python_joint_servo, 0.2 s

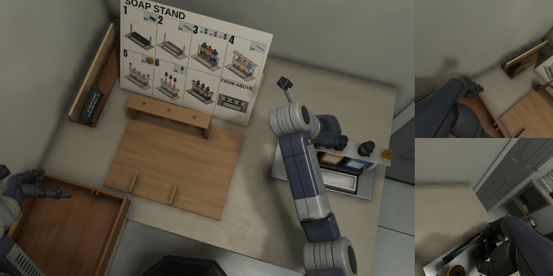R joints 34 43 -53 80 -4 -103 81, 549 -321 151, 0 0 -100, 34 -94 0, 24, tips 9 28 124, 25 66 125, 6 68 125, -10 41 57, -22 41 52. L joints 39 -8 6 134 22 -98 44, 340 303 197, 36 -56 -75, -44 -81 39, 96, tips 15 12 123, 21 -106 124, 4 -106 125, -13 -107 122, -28 -104 102. Torso joints 669. Base. Camera 173 -94 1072, 35 5 -94, 11 -99 -1
right.servo_j([0.588, 0.745, -0.919, 1.393, -0.068, -1.800, 1.414])
right.gripper.move(0.024)
right.move_thumb(0.009, 0.028, 0.124)
right.move_index(0.025, 0.066, 0.125)
right.move_middle(0.006, 0.068, 0.125)
right.move_ring(-0.010, 0.041, 0.057)
right.move_little(-0.022, 0.041, 0.052)
left.servo_j([0.676, -0.136, 0.098, 2.339, 0.383, -1.715, 0.774])
left.gripper.move(0.096)
left.move_thumb(0.015, 0.012, 0.123)
left.move_index(0.021, -0.106, 0.124)
left.move_middle(0.004, -0.106, 0.125)
left.move_ring(-0.013, -0.107, 0.122)
left.move_little(-0.028, -0.104, 0.102)
torso.move(0.669)
base.move(0.000, 0.000, 0.000)

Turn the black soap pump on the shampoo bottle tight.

right.servo_j([0.520, 0.782, -0.880, 1.315, -0.073, -1.887, 1.563])
right.gripper.move(0.008)
right.move_thumb(0.020, 0.050, 0.117)
right.move_index(0.022, 0.057, 0.122)
right.move_middle(0.005, 0.056, 0.121)
right.move_ring(-0.010, 0.042, 0.057)
right.move_little(-0.022, 0.042, 0.051)
left.servo_j([0.677, -0.136, 0.100, 2.341, 0.385, -1.718, 0.773])
